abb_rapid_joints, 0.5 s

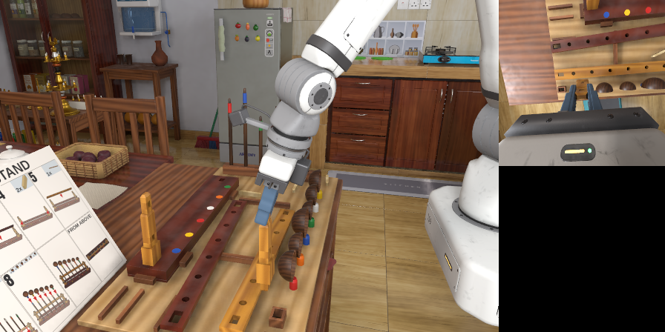R joints -24 16 127 -19 24 46, 487 161 211, 27 -2 -96, -9 -100 0, 20. Torso joints 553. Base. Camera 393 785 542, 17 -92 -36, -98 -18 -1
MoveAbsJ [-24.3,16.1,126.6,-18.6,24.5,45.7], vmax, fine, tool0;
g_MoveTo 19.6;
Set_torso [553.2];
Set_base [0.0,0.0,0.0];

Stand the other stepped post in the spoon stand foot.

MoveAbsJ [-6.8,17.8,122.6,-8.0,24.0,19.0], vmax, fine, tool0;
g_MoveTo 0.0;
Set_base [0.2,0.0,0.0];
